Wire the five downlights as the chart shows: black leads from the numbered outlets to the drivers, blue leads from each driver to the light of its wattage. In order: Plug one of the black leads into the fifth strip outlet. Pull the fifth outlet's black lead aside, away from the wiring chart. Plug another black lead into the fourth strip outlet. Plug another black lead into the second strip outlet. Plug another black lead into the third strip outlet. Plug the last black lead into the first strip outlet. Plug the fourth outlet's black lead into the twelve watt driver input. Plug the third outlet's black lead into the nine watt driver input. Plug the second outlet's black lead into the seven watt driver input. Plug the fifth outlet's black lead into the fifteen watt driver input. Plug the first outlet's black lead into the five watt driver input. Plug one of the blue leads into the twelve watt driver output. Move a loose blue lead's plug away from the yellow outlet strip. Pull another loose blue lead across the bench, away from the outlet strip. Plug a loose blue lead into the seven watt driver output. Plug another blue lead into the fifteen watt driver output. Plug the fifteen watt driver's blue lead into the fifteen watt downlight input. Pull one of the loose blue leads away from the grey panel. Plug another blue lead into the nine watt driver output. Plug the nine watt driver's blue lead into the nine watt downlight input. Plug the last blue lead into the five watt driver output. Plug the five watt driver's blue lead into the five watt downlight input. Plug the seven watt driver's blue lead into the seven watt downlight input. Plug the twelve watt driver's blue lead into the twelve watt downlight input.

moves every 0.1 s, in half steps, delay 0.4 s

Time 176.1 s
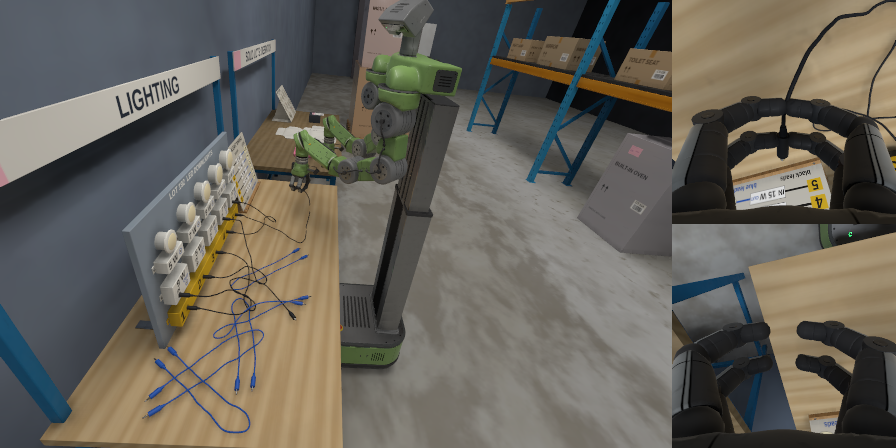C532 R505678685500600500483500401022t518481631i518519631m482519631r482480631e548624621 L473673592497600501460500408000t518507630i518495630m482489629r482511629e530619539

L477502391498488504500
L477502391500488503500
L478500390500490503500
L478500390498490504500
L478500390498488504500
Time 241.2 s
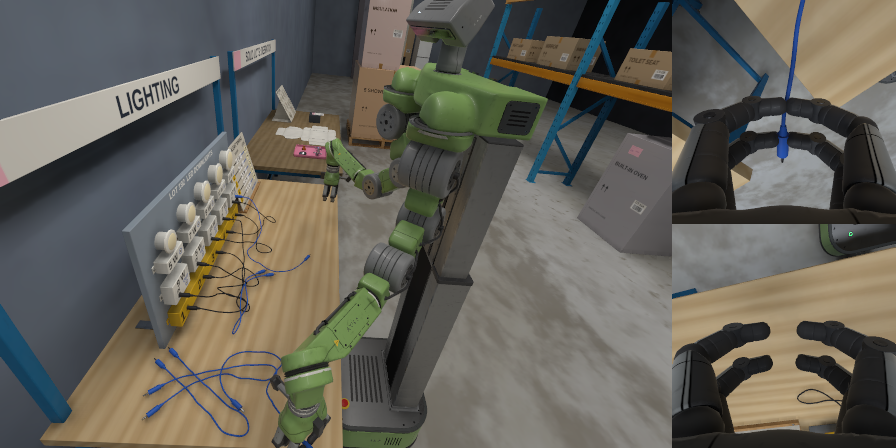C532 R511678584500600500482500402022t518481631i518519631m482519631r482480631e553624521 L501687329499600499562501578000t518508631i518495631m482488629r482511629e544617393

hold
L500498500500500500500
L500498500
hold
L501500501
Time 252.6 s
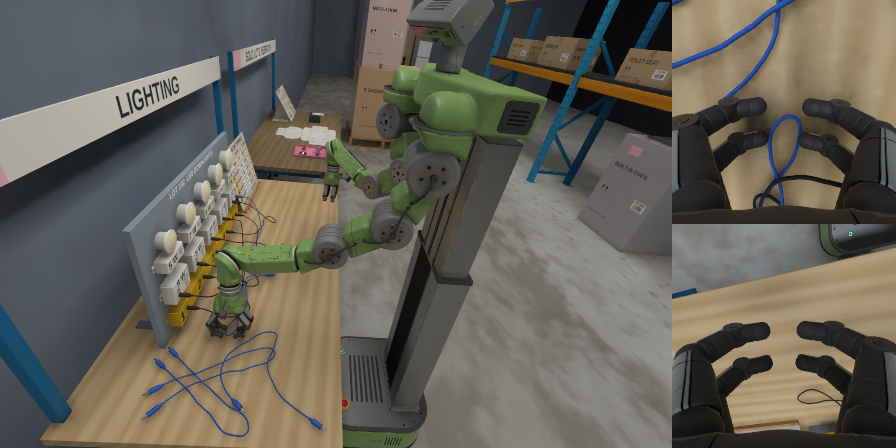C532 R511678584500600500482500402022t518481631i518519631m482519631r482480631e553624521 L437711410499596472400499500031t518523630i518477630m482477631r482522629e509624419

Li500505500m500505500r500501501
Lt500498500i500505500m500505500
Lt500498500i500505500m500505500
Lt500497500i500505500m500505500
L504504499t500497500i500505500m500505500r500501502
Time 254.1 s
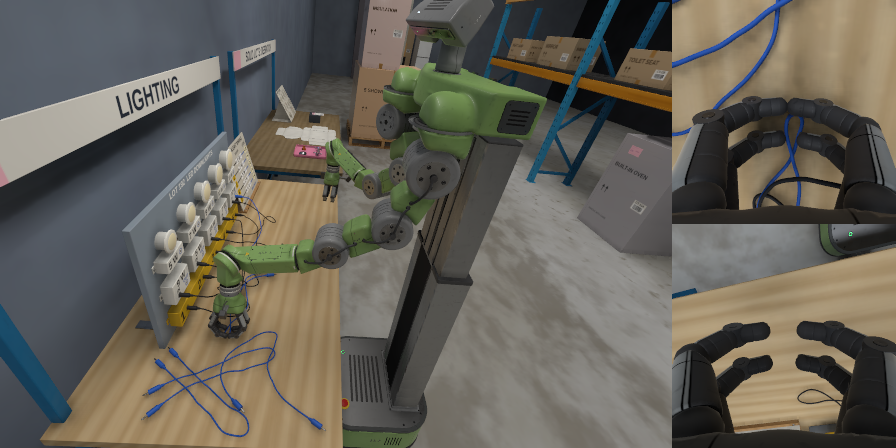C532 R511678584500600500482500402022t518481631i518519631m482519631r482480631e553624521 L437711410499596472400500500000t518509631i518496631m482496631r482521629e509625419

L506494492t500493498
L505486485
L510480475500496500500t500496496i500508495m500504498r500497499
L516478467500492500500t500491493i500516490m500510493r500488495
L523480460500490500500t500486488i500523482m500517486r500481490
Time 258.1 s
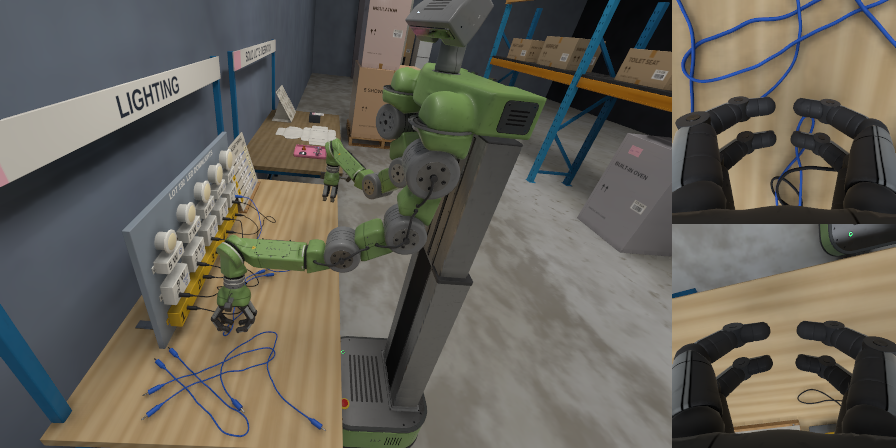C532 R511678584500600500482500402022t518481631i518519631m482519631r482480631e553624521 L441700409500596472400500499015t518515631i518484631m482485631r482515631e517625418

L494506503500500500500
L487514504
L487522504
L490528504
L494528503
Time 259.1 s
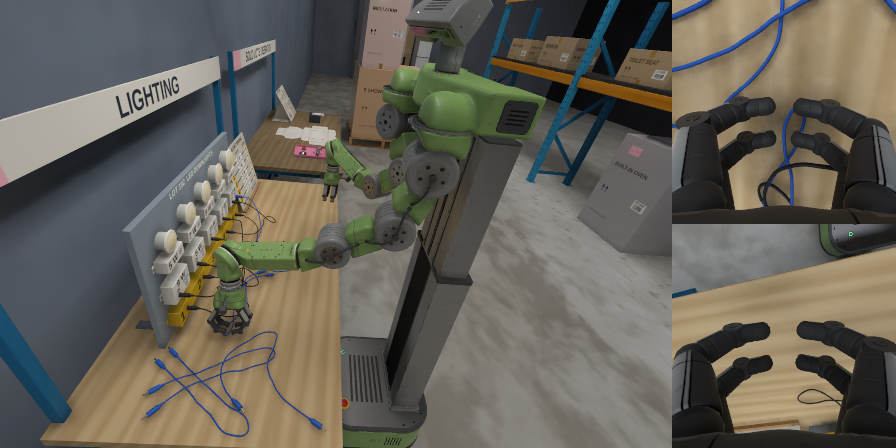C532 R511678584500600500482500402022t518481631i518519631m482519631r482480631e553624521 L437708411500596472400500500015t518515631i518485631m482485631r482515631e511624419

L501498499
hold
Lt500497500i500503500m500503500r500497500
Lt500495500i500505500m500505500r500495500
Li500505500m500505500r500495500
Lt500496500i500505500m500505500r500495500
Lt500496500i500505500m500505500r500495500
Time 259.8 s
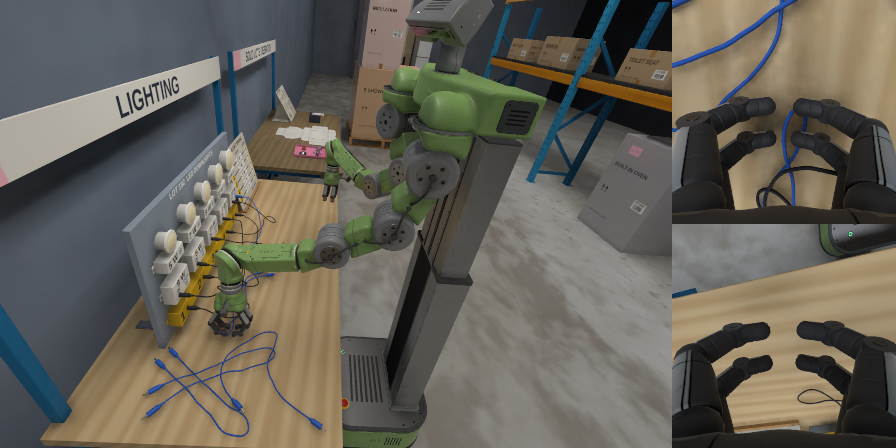C532 R511678584500600500482500402022t518481631i518519631m482519631r482480631e553624521 L437710411500596472400500500015t518515631i518485631m482485631r482515631e510624419

Lt500496500i500505500m500505500r500495500
Lt500496500i500506500m500505500r500494500
Lt500496500i500506500m500506499r500494499
Lt500495499i500506499m500507498r500493498
L503494494t500495499i500506499m500502498r500498498
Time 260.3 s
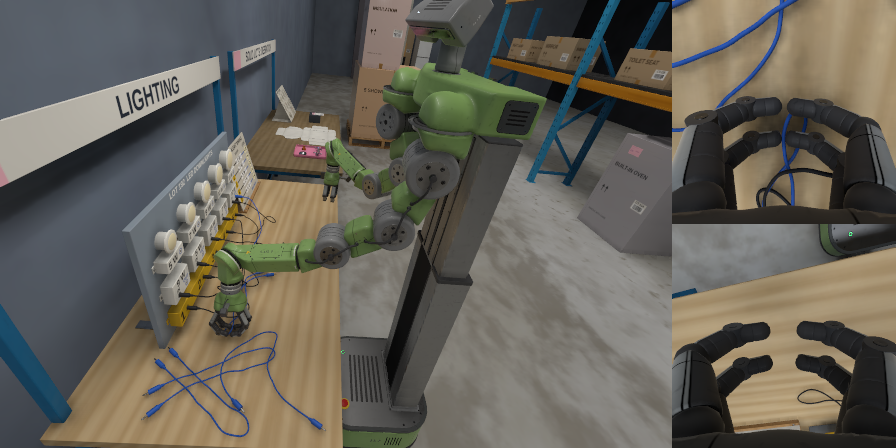C532 R511678584500600500482500402022t518481631i518519631m482519631r482480631e553624521 L437710411500596472400500500003t518509631i518491631m482491631r482509631e510624419

L503488489t500494499i500506498m500502498
L507484478500498500500t500497497i500507496m500507496r500493496
L511482471500496500500t500492493i500514490m500515491r500486491
L513484467500494500500t500487489i500522483m500522485r500478485
L514488468500492500500t500483487i500525479m500526480r500474480
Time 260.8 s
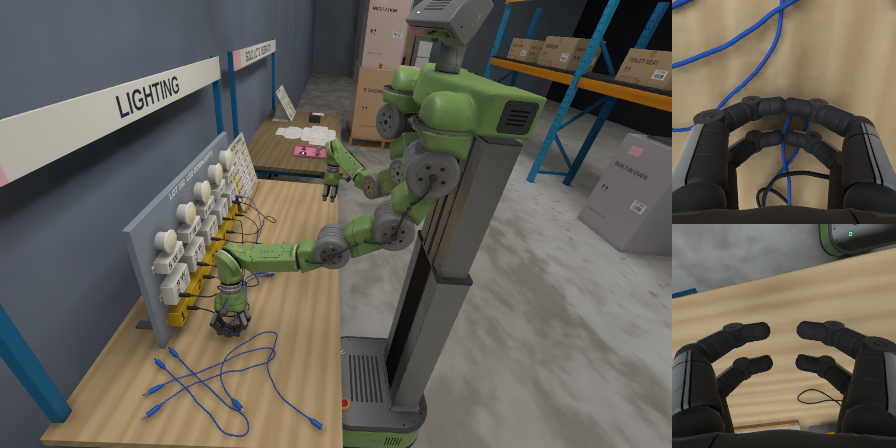C532 R511678584500600500482500402022t518481631i518519631m482519631r482480631e553624521 L437709410500596472400500500000t518506632i518494633m482492633r482507633e511625419

L512492475500492500500
L508494485
L506496492t501485488m500525481r500475481
Le499510499
hold
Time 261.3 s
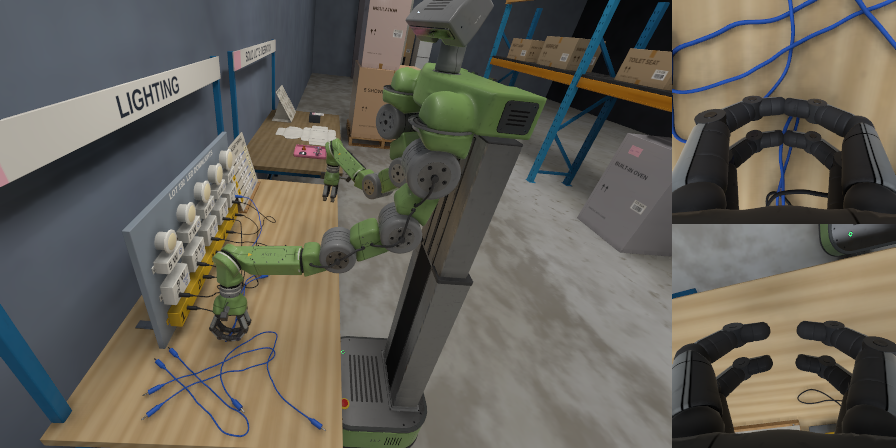C532 R511678584500600500482500402022t518481631i518519631m482519631r482480631e553624521 L440705403501596473400500496000t518505631i518495632m482493632r482507632e514625416

hold
L501500499
Lt499485488
hold
hold
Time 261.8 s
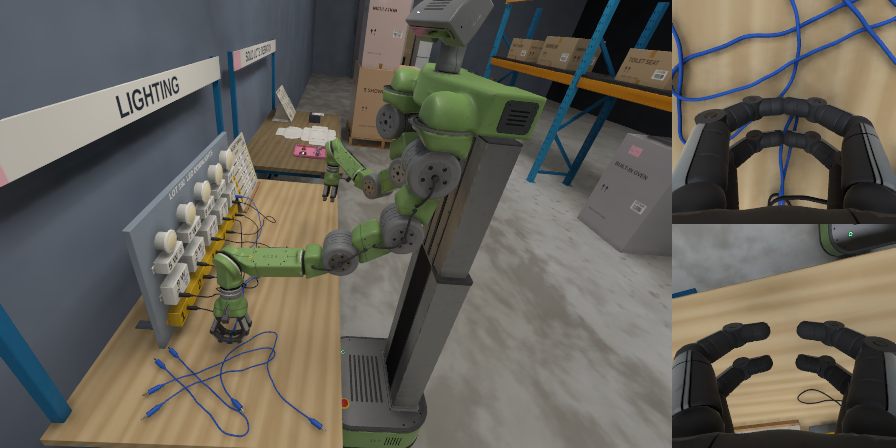C532 R511678584500600500482500402022t518481631i518519631m482519631r482480631e553624521 L441705401501596472400500494000t519505631i518495632m482493632r482506632e515626415

hold
hold
hold
hold
hold
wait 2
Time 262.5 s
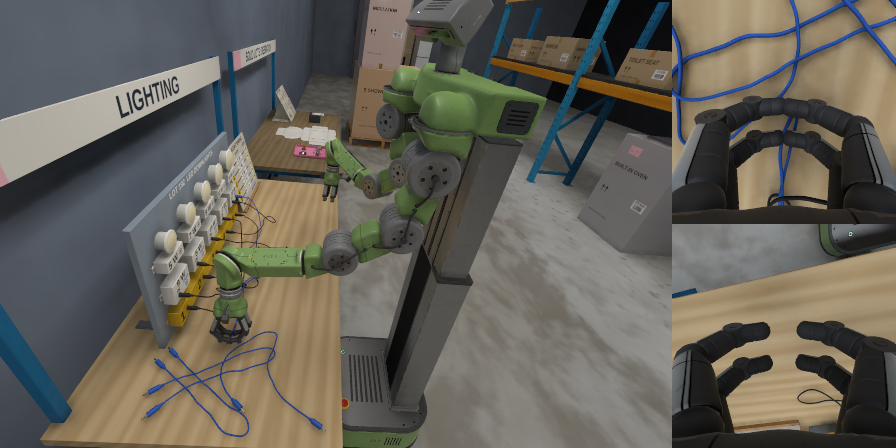C532 R511678584500600500482500402022t518481631i518519631m482519631r482480631e553624521 L441705401501596472400500494000t518505631i518495632m482493632r482506632e515626415

hold
hold
hold
hold
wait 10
L508496490500496500500
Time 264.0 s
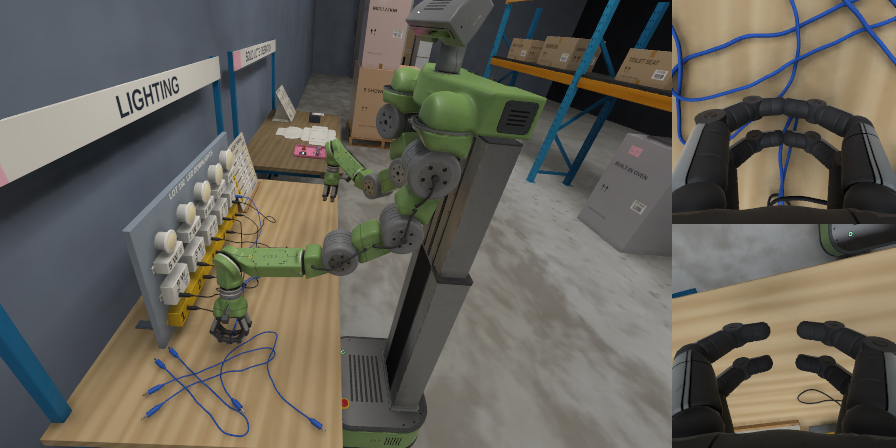C532 R511678584500600500482500402022t518481631i518519631m482519631r482480631e553624521 L441705401501596472400500494000t518505631i518495632m482493632r482506632e515626415

L514492479501494499500
L518490467501492499500
L525488459500488500500
L527486456500486500500
L529486457499486499500
L529486457499484499500
L532486458500484500500
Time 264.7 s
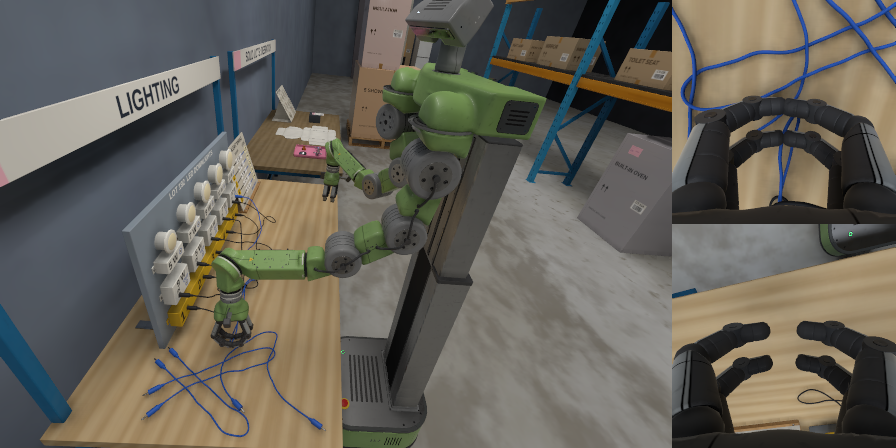C532 R511678584500600500482500402022t518481631i518519631m482519631r482480631e553624521 L444703396503596473401500488000t518505631i518495632m482493632r482506632e517627414

L533486459500484500500
L536488462499482499500
L536486462499480499500
L537488463500480500500
L536488465500482500500
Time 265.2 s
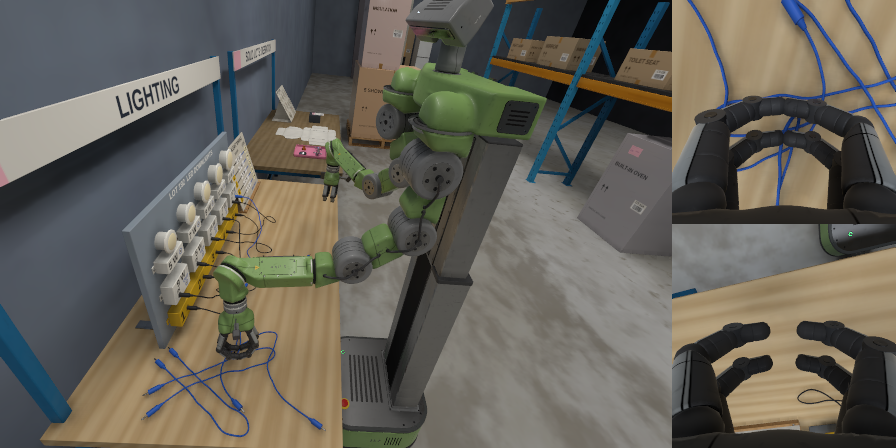C532 R511678584500600500482500402022t518481631i518519631m482519631r482480631e553624521 L452700384507596474403500474000t518505631i518495632m482493632r482506632e523628410

L533488468499484499500
L525490477499488499500
L516494485500492500500
L509498492500496500500
hold
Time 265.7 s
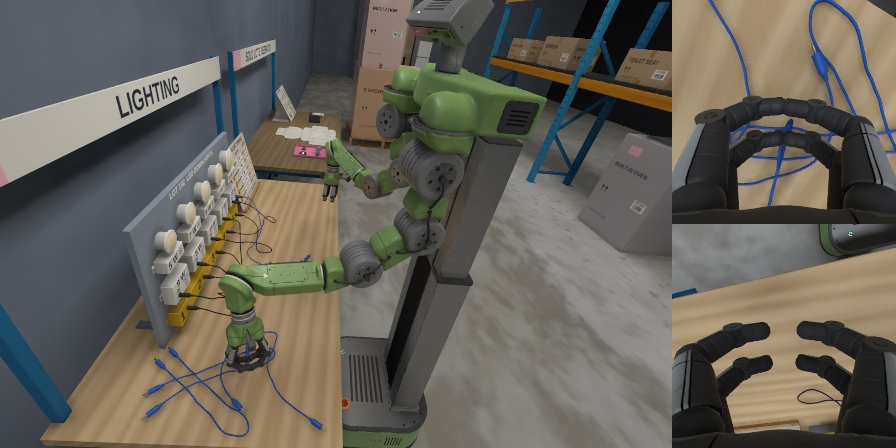C532 R511678584500600500482500402022t518481631i518519631m482519631r482480631e553624521 L461696375512596475409500458000t518505631i518495632m482493632r482506632e529628407

hold
hold
hold
hold
hold
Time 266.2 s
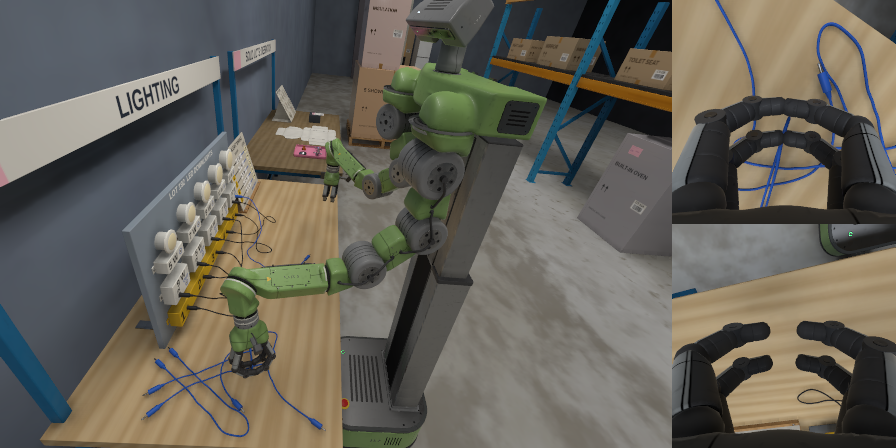C532 R511678584500600500482500402022t518481631i518519631m482519631r482480631e553624521 L464695372513596476412500453000t518505631i518495632m482493632r482506632e530628406

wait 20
L512496492500498500500
L522492483500494500500
L534488475500492500500
L543484467500490500500
L546482464500488500500
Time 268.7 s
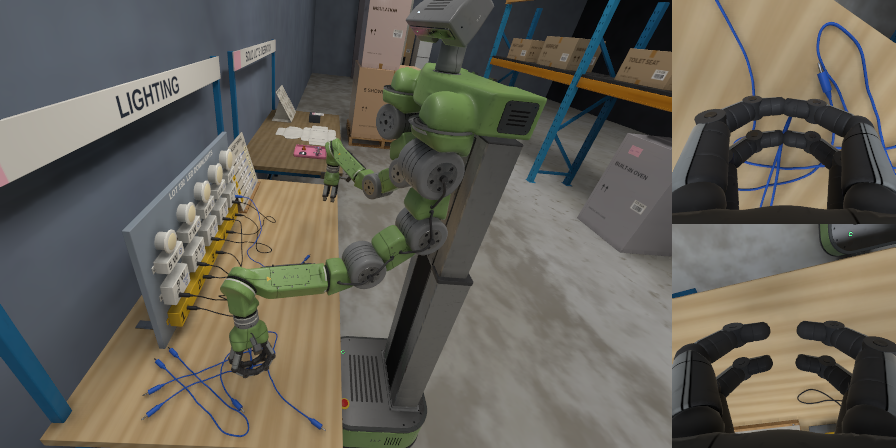C532 R511678584500600500482500402022t518481631i518519631m482519631r482480631e553624521 L464695372513596476412500453000t518505631i518495632m482493632r482506632e530628406

L547482465499488499500
L545482467499488499500
L547480468500488500500
L548480470500488500500
L551480473499488499500m500525480
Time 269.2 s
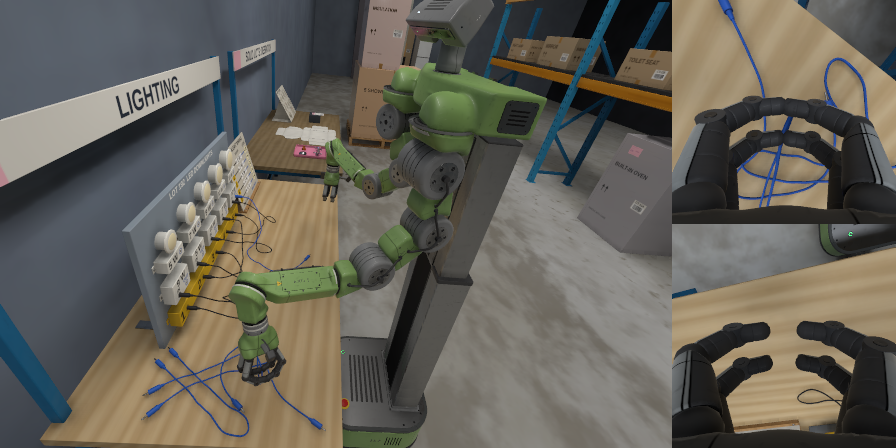C532 R511678584500600500482500402022t518481631i518519631m482519631r482480631e553624521 L473692365515596477416500446000t518505631i518495632m482493632r482506632e536628406

L551478475499488499500
L552478477499488499500
L551478478500488500500
L550476481501488499500
L550476484500488497500
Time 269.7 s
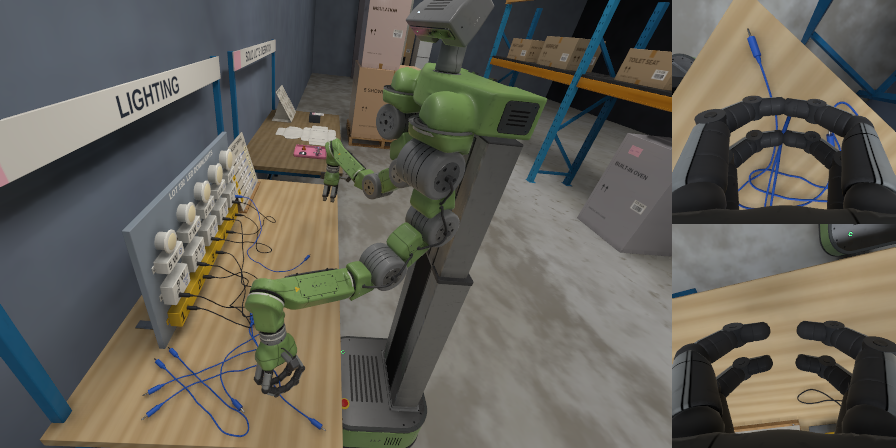C532 R511678584500600500482500402022t518481631i518519631m482519631r482480631e553624521 L486687356517596479423500437000t518505631i518495632m482493632r482506632e543628406

L546478485499490499500
L533484489500492500500
L522490494
L510496496
L504498499
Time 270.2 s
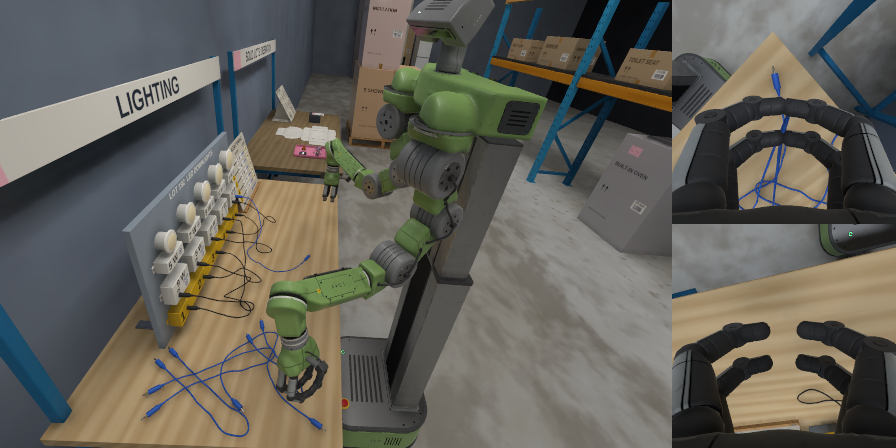C532 R511678584500600500482500402022t518481631i518519631m482519631r482480631e553624521 L500681351520596481430500428000t518505631i518495632m482493632r482506632e550626408

L501500499
hold
hold
hold
hold
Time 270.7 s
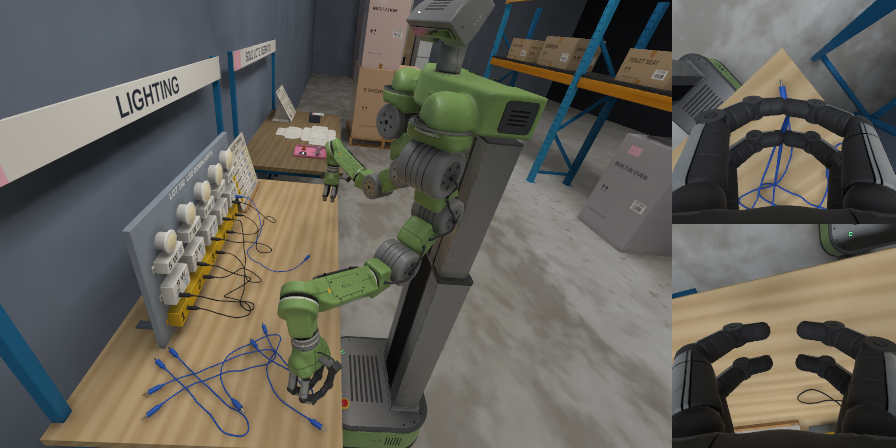C532 R511678584500600500482500402022t518481631i518519631m482519631r482480631e553624521 L505678349520596482433500426000t518505631i518495632m482493632r482506632e552626408

hold
hold
hold
hold
hold
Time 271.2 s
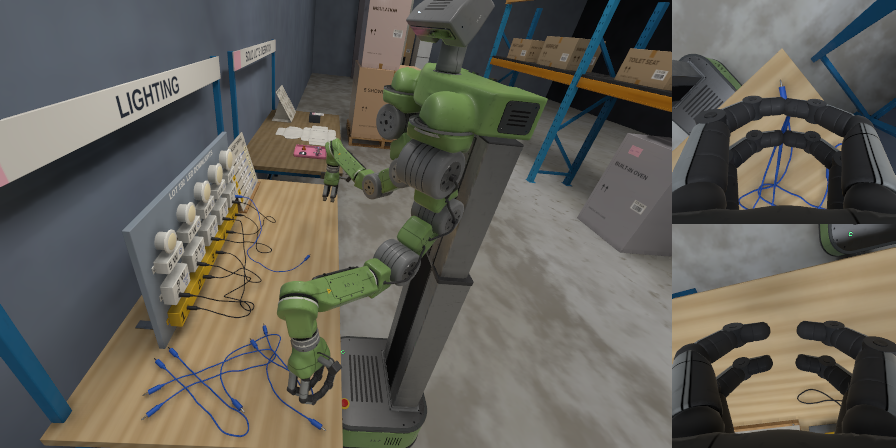C532 R511678584500600500482500402022t518481631i518519631m482519631r482480631e553624521 L505678349521596482433500426000t518505631i518495632m482493632r482506632e552626408

L503498500500498500500
hold
hold
hold
hold
hold
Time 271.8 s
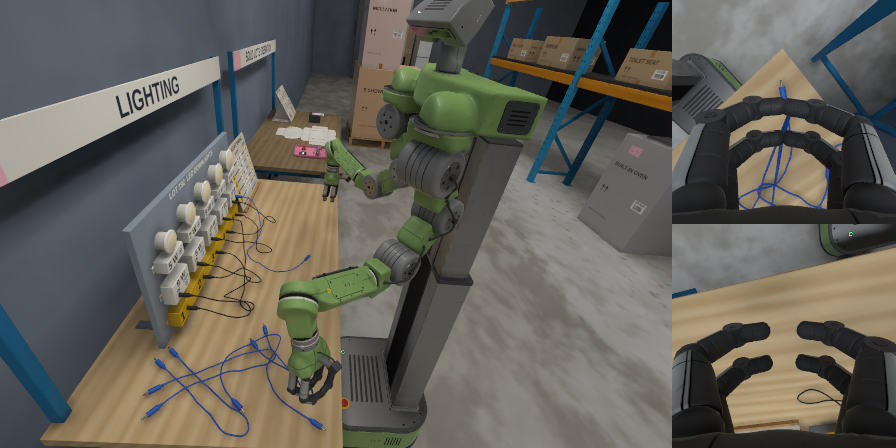C532 R511678584500600500482500402022t518481631i518519631m482519631r482480631e553624521 L505678349521596482433500425000t518505631i518495632m482493632r482506632e552626408

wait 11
L489496515500494500500
L473492533500486500500
L457488553500478500500
L445484567500470500500e473486495
L440484574500468500500
L439484575501470501500
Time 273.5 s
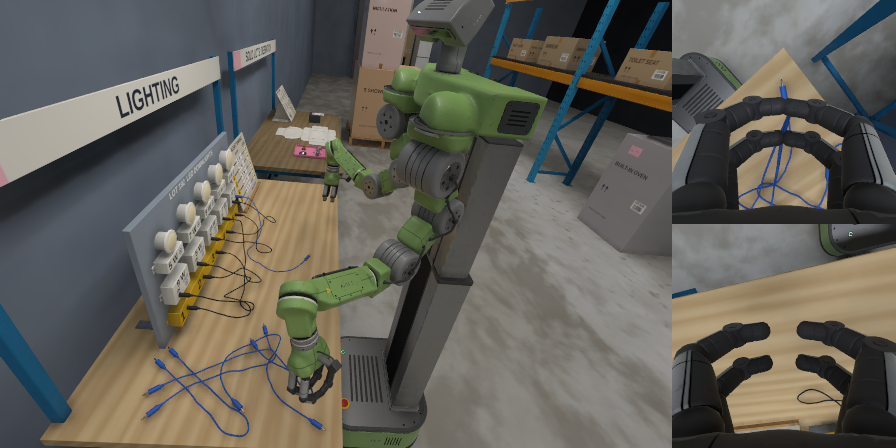C532 R511678584500600500482500402022t518481631i518519631m482519631r482480631e553624521 L504678350521596482435500424000t518505631i518495632m482493632r482506632e551625408

L439484575501472501500
L443486577501472501500
L451488583501470501500
L459488589503468500500
L469490593503468500500
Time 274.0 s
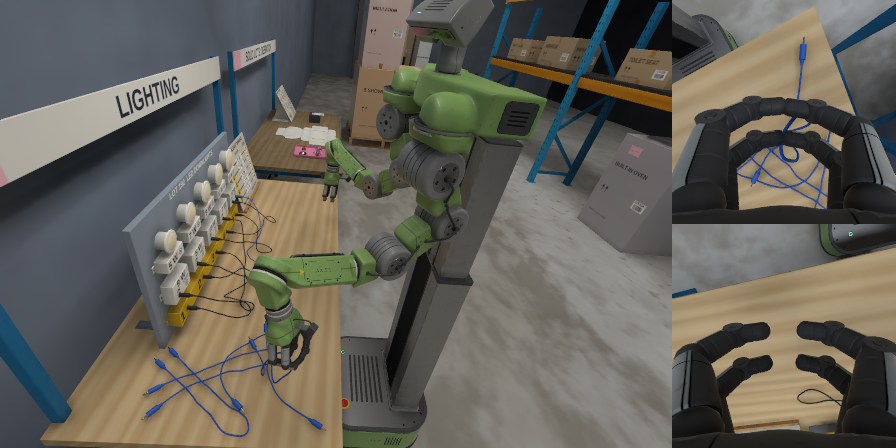C532 R511678584500600500482500402022t518481631i518519631m482519631r482480631e553624521 L489674368525596487456499410000t518505631i518495632m482493632r482506632e544620407

L476494595501466501500
L484498596501464501500
L493502596501464501500
L506508595501460501500
L521514592503458500500
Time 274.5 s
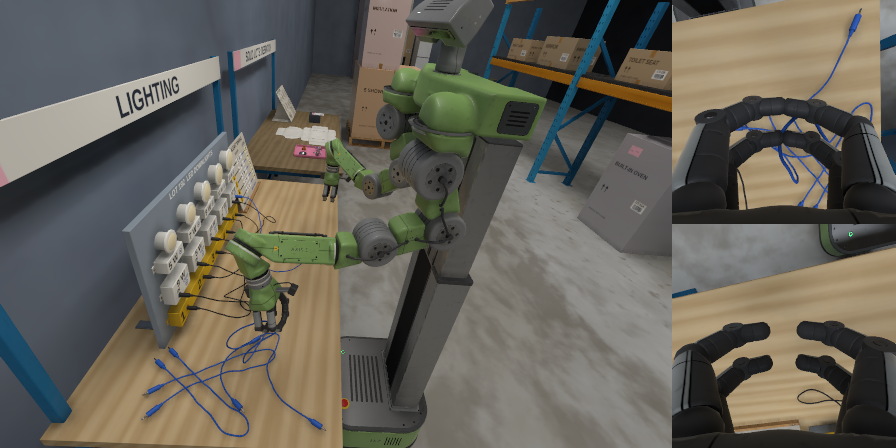C532 R511678584500600500482500402022t518481631i518519631m482519631r482480631e553624521 L476671392528596494483499401000t518505631i518495632m482493632r482506631e534610409

L543516583503462500500
L562518571501464501500
L578520559501466501500
L587522551503468500500
L587524545503468500500
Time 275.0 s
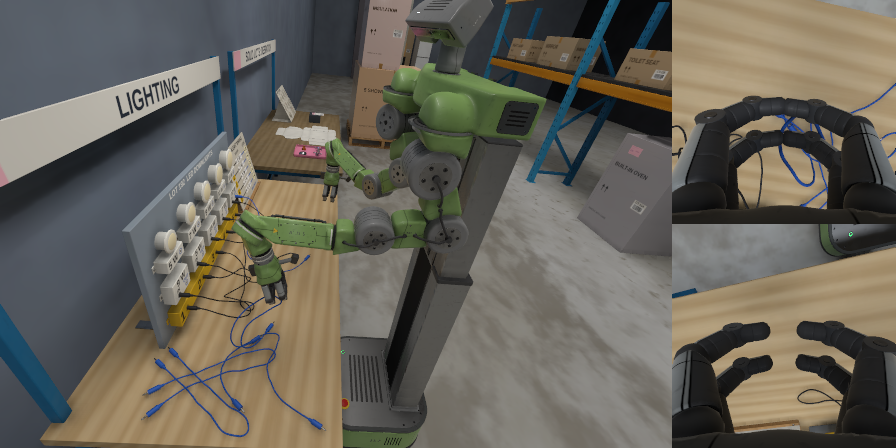C532 R511678584500600500482500402022t518481631i518519631m482519631r482480631e553624521 L475673419528596504519498402000t518505631i518495632m482493632r482506631e535606414

L584524542503468500500
L576524539503470500500
L564522534501474499500
L544518525501480499500
L529512517501486499500
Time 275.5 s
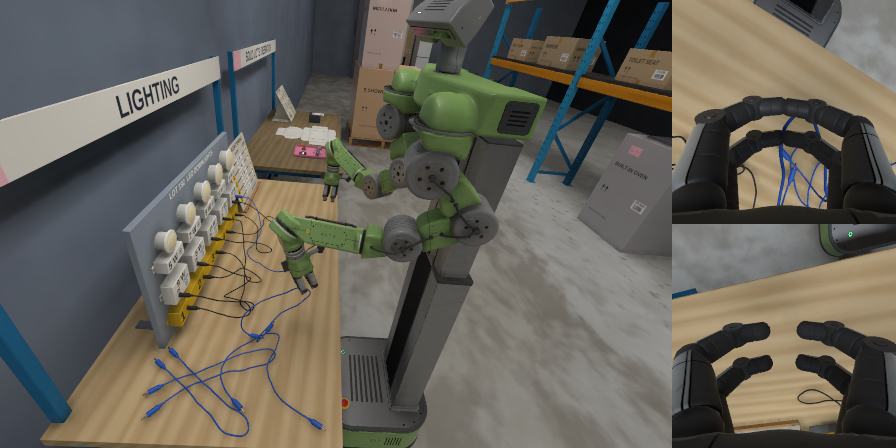C532 R511678584500600500482500402022t518481631i518519631m482519631r482480631e553624521 L495678435524596512548499413000t518505631i518495632m482493632r482506631e556611414

L512506508501492499500
L504502502
hold
hold
hold
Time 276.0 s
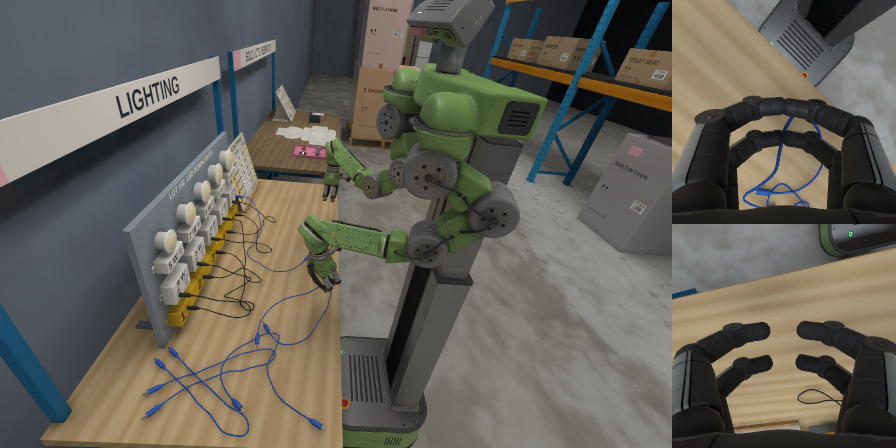C532 R511678584500600500482500402022t518481631i518519631m482519631r482480631e553624521 L510683444521596517566499425000t518505631i518495632m482493632r482506631e569611410

B500499500
B501495500
B502486500
B503476500
B504467500
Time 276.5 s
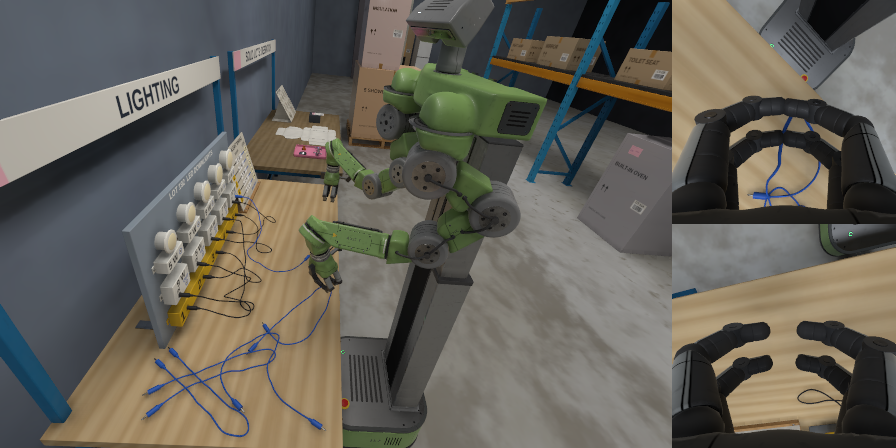C532 R511678584500600500482500402022t518481631i518519631m482519631r482480631e553624521 L510684445521596518567499426000t518505631i518495632m482493632r482506631e570611410

B505459500
B505452500
B506447500
B507444500
B507443500
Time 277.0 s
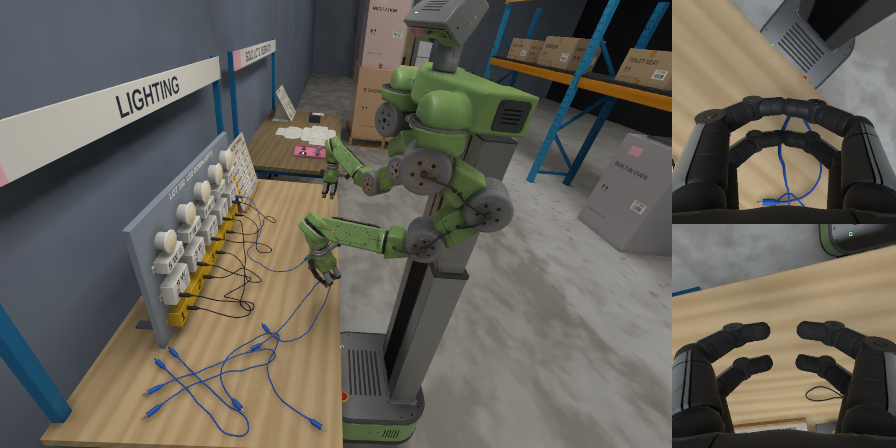C532 R510677593500600500482500402022t518481631i518519631m482519631r482480631e552624530 L509684453521596519567500426000t518505631i518495632m482493632r482506631e568611420

B507442501
B507444501
B506447500
B505453500
B505459500
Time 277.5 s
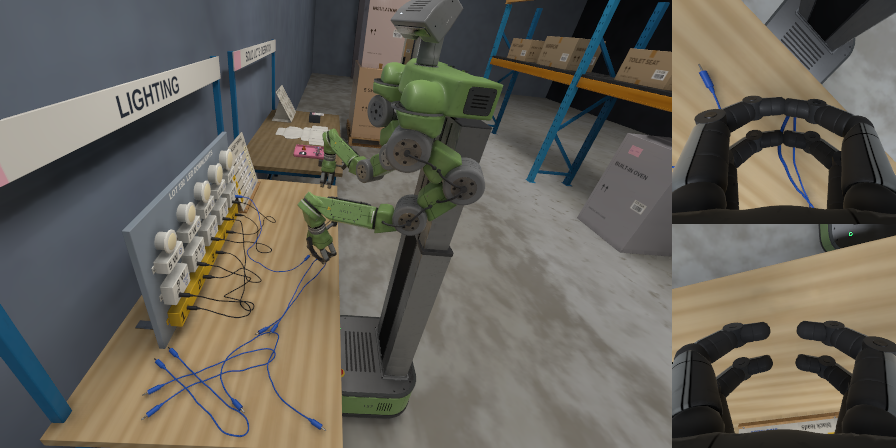C532 R506678623500600500482500402022t518481631i518519631m482519631r482480631e549624559 L506684483521596518567499426000t518505631i518495632m482493632r482506631e565611449

B504467500
B503476500
B502485500
hold
hold
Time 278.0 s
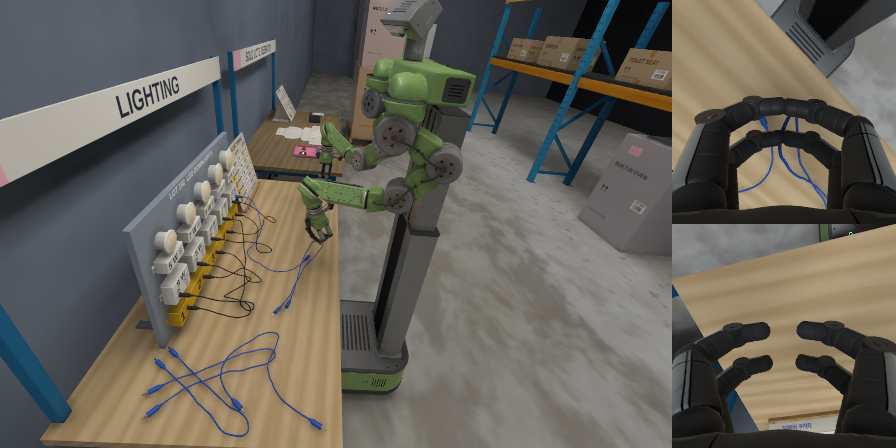C532 R503678651500600499482499402022t518481631i518519631m482519631r482480631e545624587 L502684512521596518567499426000t518505631i518495632m482493632r482506631e562611476

B500500500
hold
hold
hold
hold
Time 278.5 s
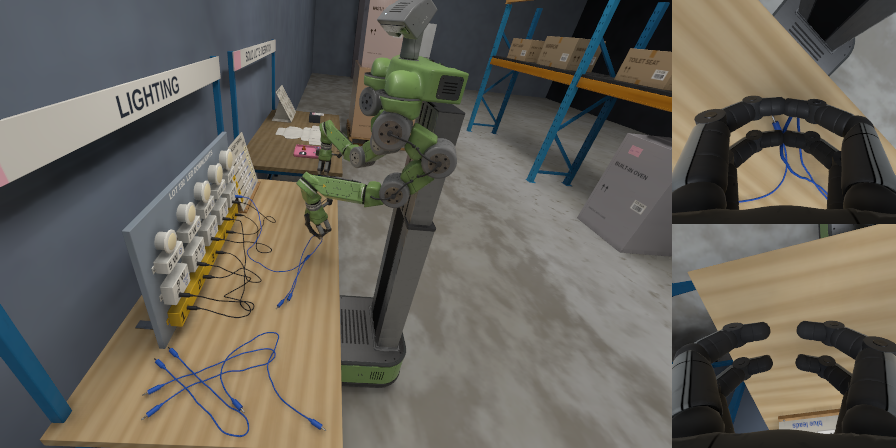C532 R502678658500600500482500402022t518481631i518519631m482519631r482480631e545624594 L501684518521596518567499426000t518505631i518495632m482493632r482506631e561611484

hold
hold
hold
hold
hold
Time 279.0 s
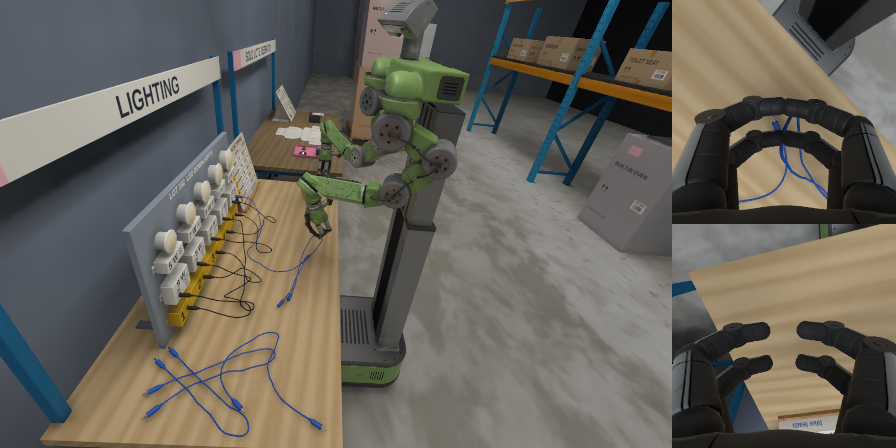C532 R502678658500600500482500402022t518481631i518519631m482519631r482480631e544624594 L501684518521596518567499426000t518505631i518495632m482493632r482506631e561611484

hold
hold
hold
hold
hold
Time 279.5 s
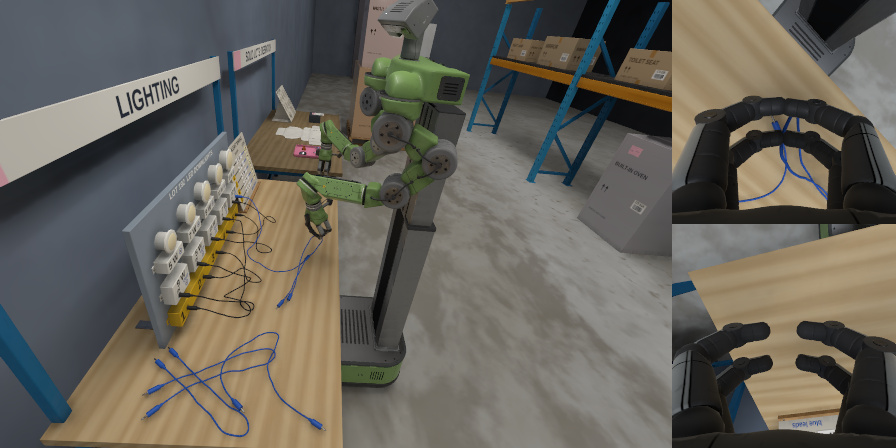C532 R502678658500600500482500402022t518481631i518519631m482519631r482480631e544624594 L502684518521596518567499426000t518505631i518495632m482493632r482506631e561611484

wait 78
L504502499500510500500
L508504500500520500500
L511506503500534500500
L515510505500546500500
L517512504500552500500
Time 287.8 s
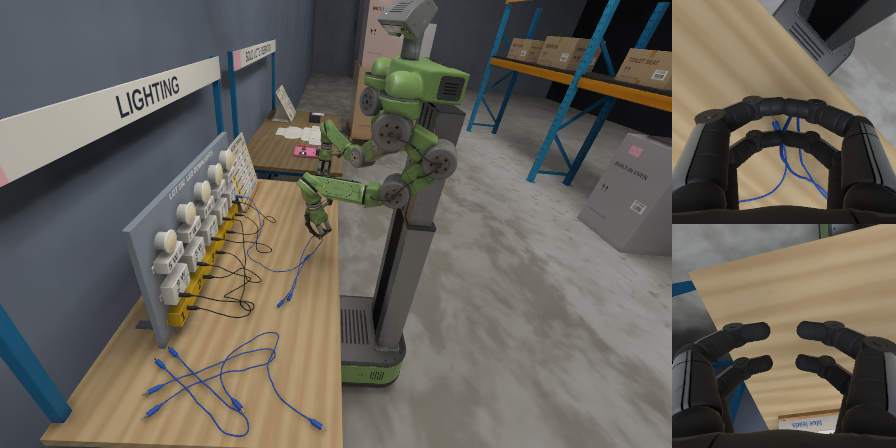C532 R502678658500600500482500402022t518481631i518519631m482519631r482480631e544624594 L502684518521596518567499425000t518505631i518495632m482493632r482506631e561611484

L517512504500554500500
L517510504501554501500
L517510504503554500500
L515512502501556499500
L514514503500556500500
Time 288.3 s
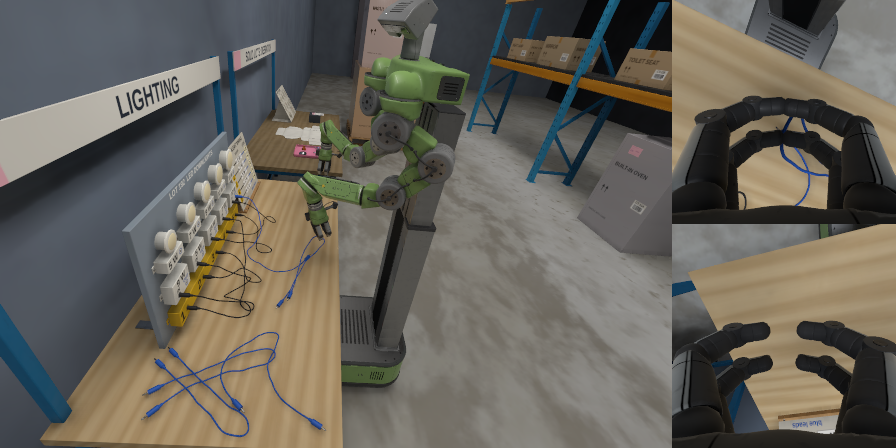C532 R502678658500600500482500402022t518481631i518519631m482519631r482480631e544624594 L505686519526596508533499406000t518505631i518495632m482493632r482506631e559612484

L513516502500556500500
L511518503500554500500
L511520503500554500500
L511524503500556500500
L510528505501556501500
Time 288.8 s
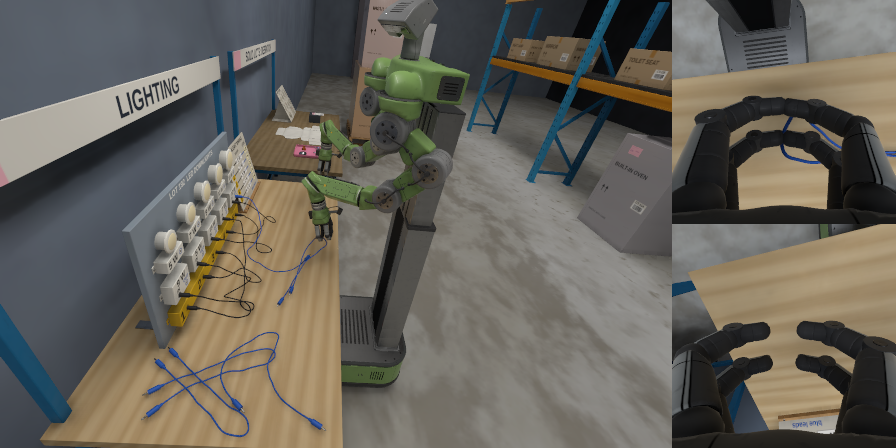C532 R502678658500600500482500402022t518481631i518519631m482519631r482480631e544624594 L509690520527596495480500402000t518505631i518495632m482493632r482506632e557615483

L510532505501554501500
L507538505500554500500
L505542506500554500500
L505538506503546500500
L504532504503538500500
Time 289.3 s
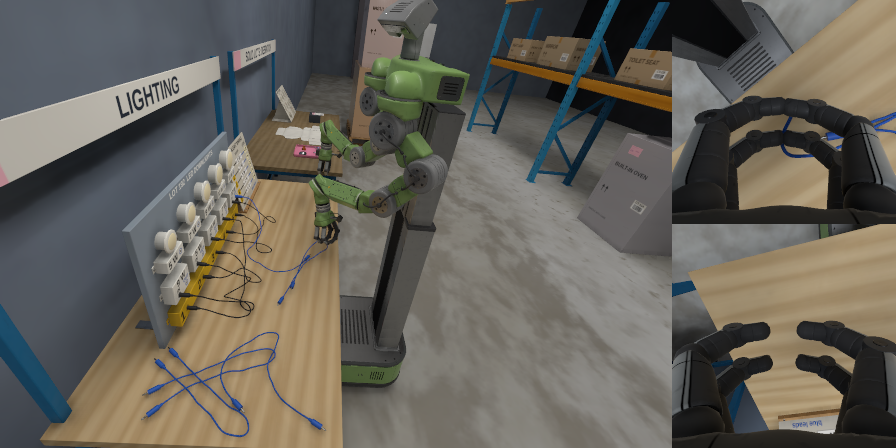C532 R502678658500600500482500402022t518481631i518519631m482519631r482480631e544624594 L512698521519596480429500429000t518505631i518495632m482493632r482506632e555621482

L504524502500526500500
L504514502500516500500
L503506500501508501500
hold
Le507546493
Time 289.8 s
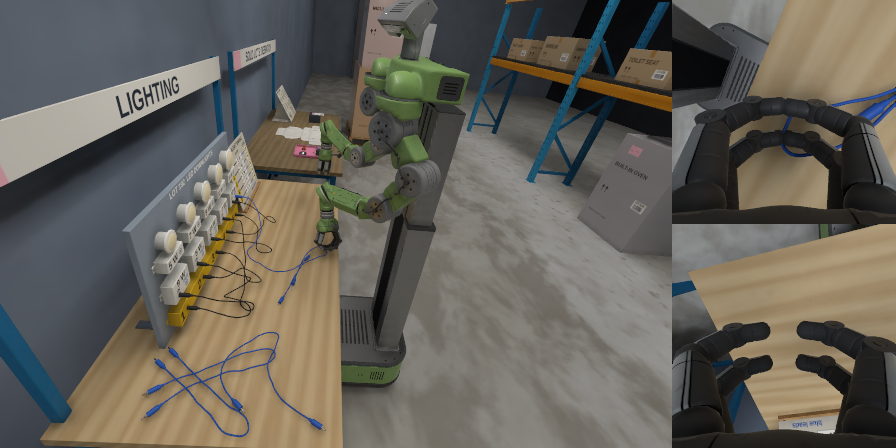C532 R502678658500600500482500402022t518481631i518519631m482519631r482480631e544624594 L512707522511596474407500463000t518505631i518495632m482493632r482506632e554626482

hold
hold
hold
hold
hold
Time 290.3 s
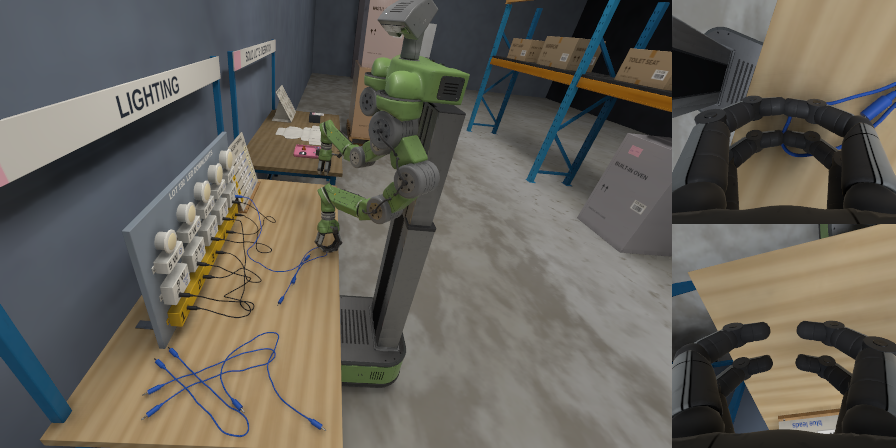C532 R502678658500600500482500402022t518481631i518519631m482519631r482480631e544624594 L513708522509596474406500466000t518505631i518495632m482493632r482506632e554626482

Li500524481
Lt501490491i500519485m500519485r500481485
Lt501502498i500503494m500504494r500496494
Lt500512499i500489498m500491498r500510498
Lt500514502i500485500m500488499r500513499
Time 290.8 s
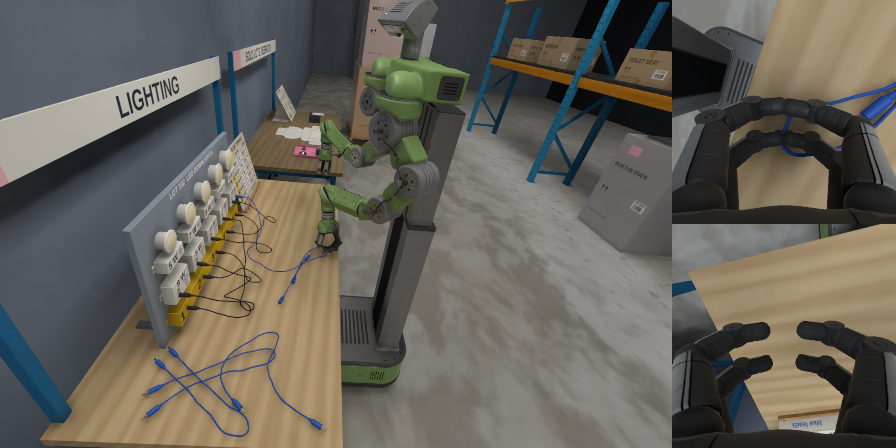C532 R502678658500600500482500402022t518481631i518519631m482519631r482480631e544624594 L513708522509596474406500466000t518505631i518495632m482493632r482506632e554626482

Lt500511502m500486500r500514500
Lt500505501m500491501r500509501
Lm500497500r500503500
Lt500500499i500499500
Lm500501500r500499500
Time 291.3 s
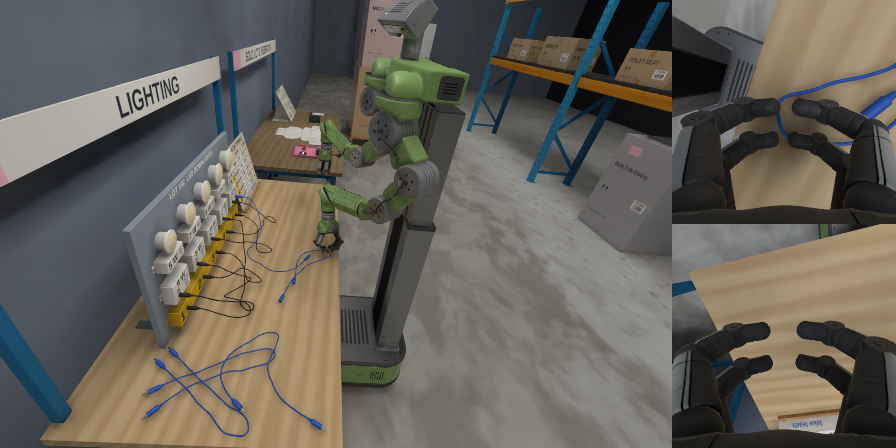C532 R502678658500600500482500402022t518481631i518519631m482519631r482480631e544624594 L513708522509596474406500466015t518516631i518486630m482485630r482515630e554626482

hold
L501498499
L501496499
L500494500
L500492500
L499482499
L496470498
